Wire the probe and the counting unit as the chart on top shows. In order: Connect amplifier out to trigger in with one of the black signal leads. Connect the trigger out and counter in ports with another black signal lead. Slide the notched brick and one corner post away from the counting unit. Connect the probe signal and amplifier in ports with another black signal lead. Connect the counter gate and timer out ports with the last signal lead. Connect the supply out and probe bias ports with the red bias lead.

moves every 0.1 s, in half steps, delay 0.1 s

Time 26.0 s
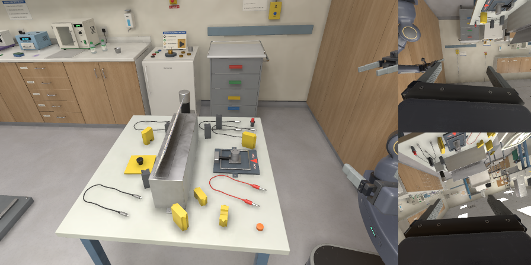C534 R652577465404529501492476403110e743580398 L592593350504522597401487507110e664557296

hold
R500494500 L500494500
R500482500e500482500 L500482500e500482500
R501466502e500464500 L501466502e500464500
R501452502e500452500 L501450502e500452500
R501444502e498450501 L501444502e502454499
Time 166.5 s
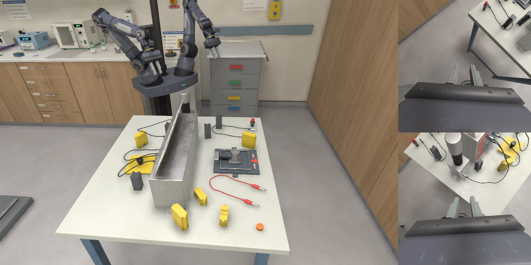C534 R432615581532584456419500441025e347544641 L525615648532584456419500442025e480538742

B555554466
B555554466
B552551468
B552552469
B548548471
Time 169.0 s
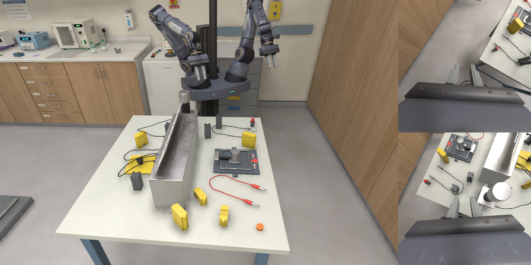C534 R495616553520584449407500464025e432542636 L600616591519584449406500465025e587537693

R542528411502472502500 L439536423504470501500
R545526407502470502500 L439534423502470500500
R545526407502470502500 L441532426502470500500
R545528406502468502500 L442532428502470500500
R546530404502468502500 L440532429503468503500
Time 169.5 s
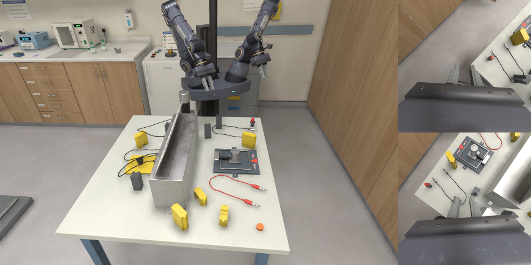C534 R506623530529586457418499443022e455535616 L586624573530586459418502443025e604538656

R546530404502468502500 L438534429503470503500
R545528407502468502500 L436534429504470501500
R544526413502470502500 L434536426504468501500
R544526413502470502500 L435536424504468501500
R542524413502470502500 L438534427504470501500
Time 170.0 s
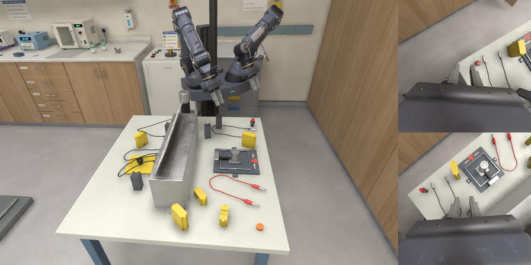C534 R518631503537588470439499421022e472546584 L568634551540588474439504421025e594552614

R542526411502470500500 L441532432502472500500
R546528410502470502500 L443532434502472500500
R550534413502474502500 L447538435502474500500
R551536425500478502500 L461544444502478500500
R541532454498488500500 L488554463500486500500
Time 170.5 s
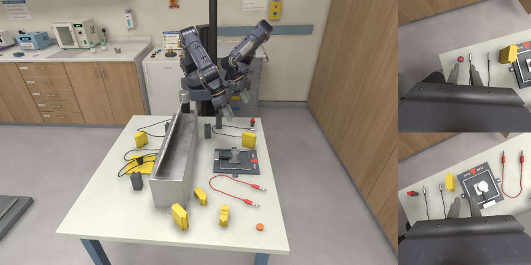C534 R529639482542589482459500409022e481564565 L555643535544589486459507409025e579565597

R531522478498494500500 L507562479500494502500e494548470
R516510493 L518554492500498502500e509536479
L517536498e509522488
L508518502e504512493
R500496502
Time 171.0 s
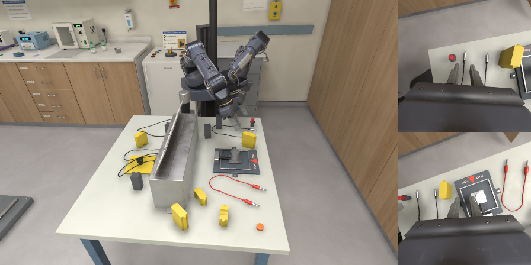C534 R535645475542589484465500406022e486576558 L555656529545589490465507406025e575575591

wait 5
R501498504 L502498502
hold
hold
L502498502
hold
L503500503
L508512502
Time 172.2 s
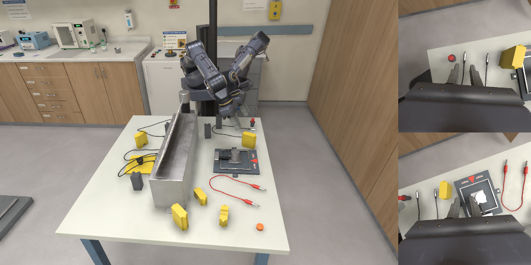C534 R535645475542589484465500406022e486576558 L555657529545589490465507407025e576576590

L513528499
R502498502 L521550496
L528566494
L530570494
L528568494
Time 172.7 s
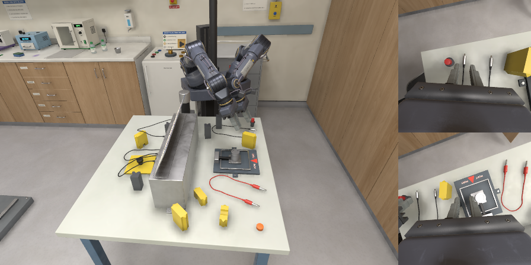C534 R535645475542589484465500406022e486576558 L561670527545589490465507407025e578582588

L522554495
L517540498e508530490
L510528500e508526492
L508526502
L506520501
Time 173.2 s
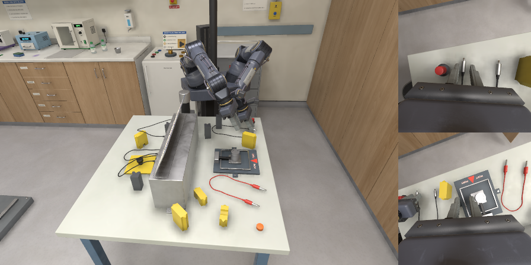C534 R535645475542589484465500406022e486576558 L565681526545589490465507407025e579588585

L506512501
hold
L502504502
hold
hold
L502504502500500500476
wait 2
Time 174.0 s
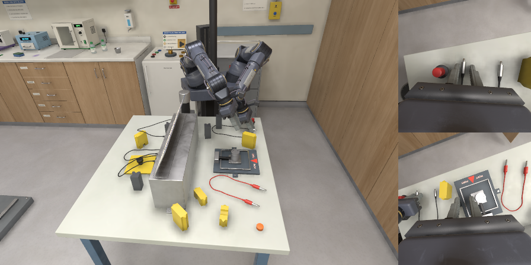C534 R535644475542589484465500406022e486576558 L565682526545589490465506406024e579589585

hold
hold
hold
L503502507
L503494507
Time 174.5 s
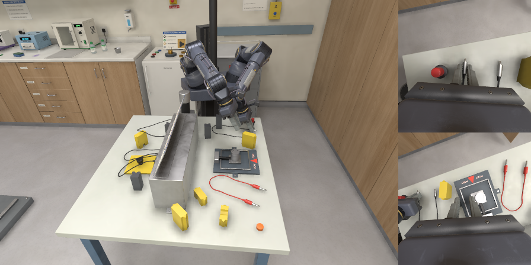C534 R535645475543589484465500406022e486576558 L565682525544589489465506406011e579589585

L501484506
L495464505
L485444505
L476426507
R501498506 L471416510
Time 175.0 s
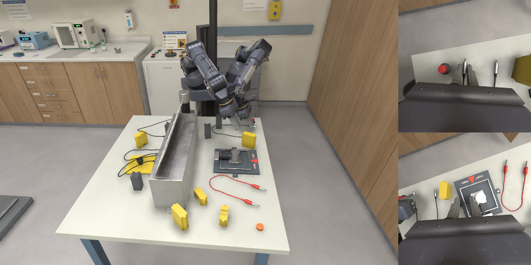C534 R535644475542589484465500406022e486576558 L563675526544589490465507406011e579585587

R506502518 L466416515498502500500e494460517
R512508529498500502500 L467426521495506503500
R518514547496500501500 L470450536488512508500
R524518560493500503500 L475470550481520510500
R529520572493500503500 L477486560477526511500
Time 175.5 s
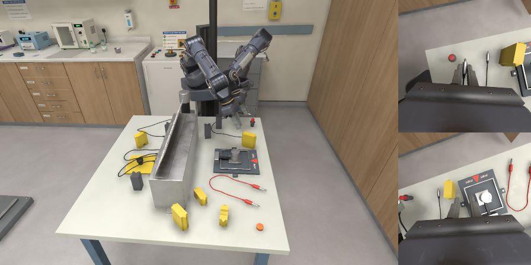C534 R538647482542589483465498406022e486571561 L555657532541589482459500409011e579573593

R532522577493500503500 L478490565476528515500
R530522576493500503500 L478492563478526516500
R529524574493500503500 L479492557481524514500e532462542
R529524574493500503500 L483494548483520511500e524474532
R529524572493500503500 L488496536488514508500
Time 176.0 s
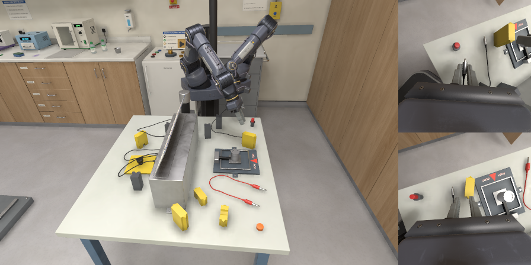C534 R546654502540589476465491407022e488558571 L549655548522587455440476424011e589557607

R524516558 L491498521493508505500
R515512542498500502500
R505506522
hold
hold
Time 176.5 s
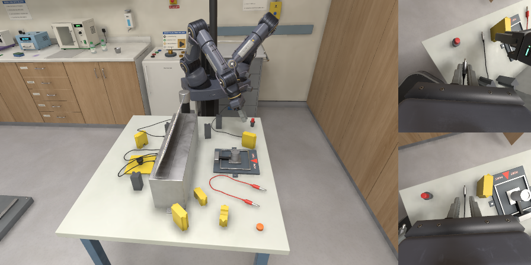C534 R550657511539589474465488407022e491555575 L548655550519586452438472427011e590555608

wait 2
R506512499500502500500
R511528496
R516550493500504500500
R519562490498506500500
R521570488498508500500
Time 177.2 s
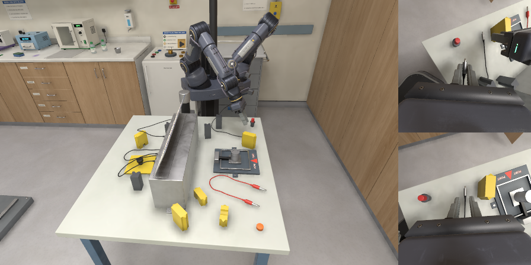C534 R552664510538589474463488408022e495560571 L548655550519586452438472427011e590556608

R521566488500506500500
R517556489500504500500
R512542492
R507530495498502500500
R504522499
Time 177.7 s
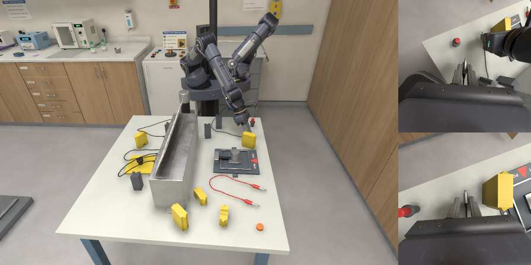C534 R556678507537588472460488409022e501569566 L548655550519586452438472427011e590555608

R504516499
R502512498500500500500
hold
hold
hold
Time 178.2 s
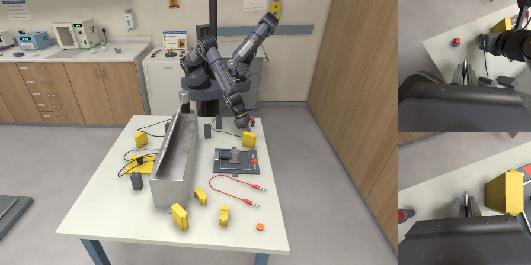C534 R557682506537588471459488410022e502572564 L548655550519586452438472427011e590555608

R500502502500500500478
hold
hold
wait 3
R500496502
R500490502
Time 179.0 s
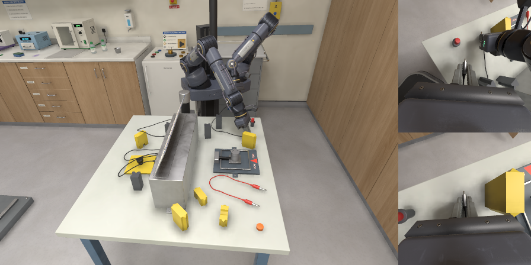C534 R557682506537588472459488410011e502572564 L548655550519586452438472427011e590556608

R500470502
R498448502
R487428503e492456529
R471420504e477448532
R454416506 L495490503
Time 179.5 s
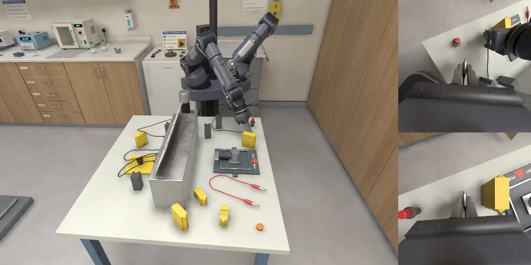C534 R556673506537588471459488410010e501566568 L548655550519586452438472427011e590556608

R435414506 L485478503
R428412509 L469458503
R432410510 L452436506
R437404509 L441420508
R437400509 L437414509
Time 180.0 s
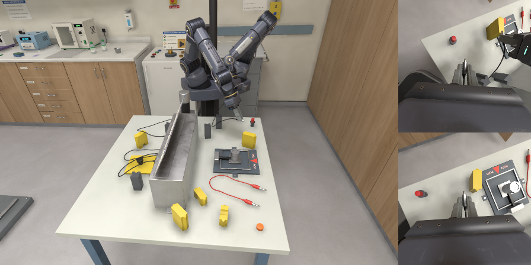C534 R541651508537588471459488410010e487552578 L542647550519586452438472427011e588553611

R441402510 L443418510500500498500e479486512
R446404511502502500500 L452418512500502498500
R463420520502508498500 L485432521503506495500
R483438533505518497500 L530448533506510491500
R504458548505528497500 L572466544509514488500
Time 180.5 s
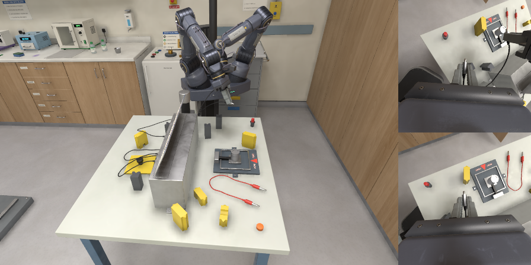C534 R527628510537588471457489410010e474542591 L530627553519586452436474427011e583548616

R518470557507532495500 L598478550509516486500
R523474564508536493500 L603482551511516486500e566478574
R518476567510538494500 L598484550511516486500
R508478574508538493500 L596484548509514486500
R490482584505536495500 L600484550510516484500
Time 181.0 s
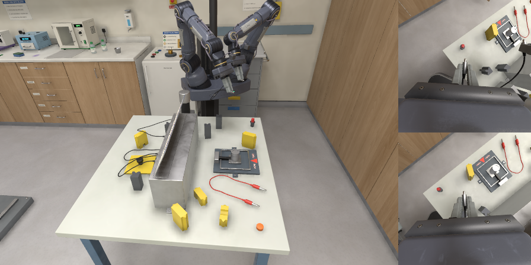C534 R530619524532589467433497426010e473535604 L552621565523587457425488436011e597542633

R471486594502536498500 L589484550509518488500
R457490601502536500500 L578486548508520490500
R453492602502536500500 L558488543505522495500
R451492602502536500500 L544490540504524499500
R456492591502532500500 L537490539504524501500
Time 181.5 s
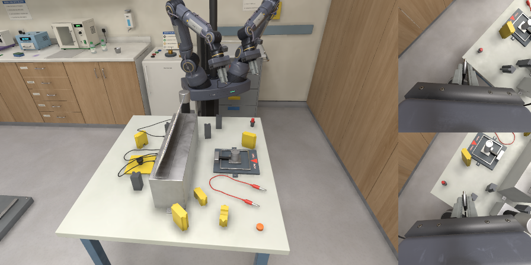C534 R523616548522589460413500451010e457533621 L573617577524588458414500449011e602537660

R467494568502524500500 L533492536504522501500
R478496542502514500500 L530494531504518501500
R492498519 L523494524502514500500
R499500506500502500500 L513496515502510500500
R500500500 L507498508
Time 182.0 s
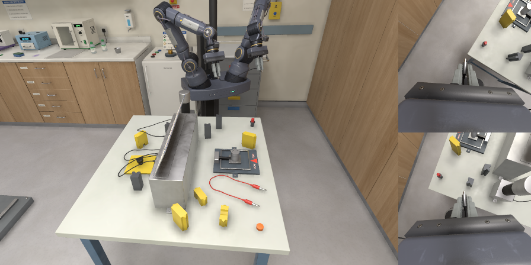C534 R516615563515589457406500467010e442538623 L582615585515589457406500466011e594536681

L502498502500502500500
hold
hold
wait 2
L498500502
hold
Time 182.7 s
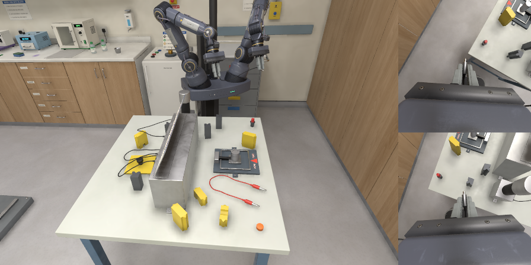C534 R516615563515589457406500467010e442538623 L582615586515589457406500467011e593536682

hold
hold
B499499501
B497496502
R498500502 B493492505
B488488508
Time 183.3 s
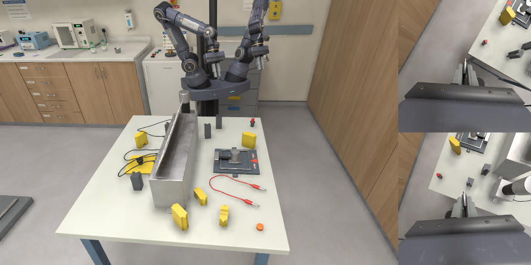C534 R516615563515589457406500467010e441538623 L582615586515589457406500467011e593536682

B484483512
B480479515
B477475517
L498500500 B473471519
B470467522
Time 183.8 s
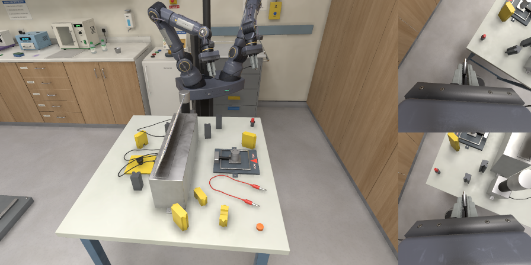C534 R509615568517589458407500463010e431538625 L574615594517589458407500463011e580536690

B467463525
B464459528
B461456529
B458454531
B456452533
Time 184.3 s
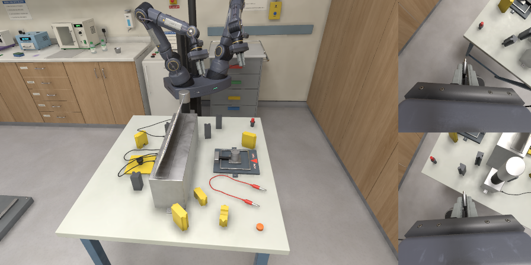C534 R493615577521589460411500455010e411538626 L555615609520589460411500455011e553536705

B454449535
B453446536
B451444537
B449442538
B449443538
